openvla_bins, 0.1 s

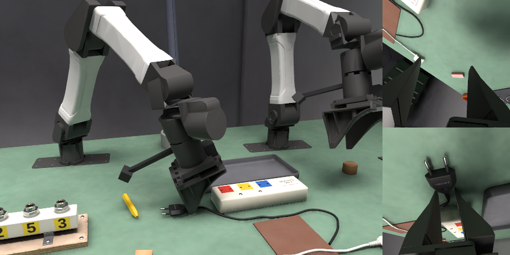R -4 158 691, 36 86 37, -20 -32 93, 26. L 327 35 743, 2 99 -12, 75 6 66, 75. Camera 385, 0 -95 -32

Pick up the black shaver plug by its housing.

128 128 128 128 128 128 0 128 128 128 128 128 128 255
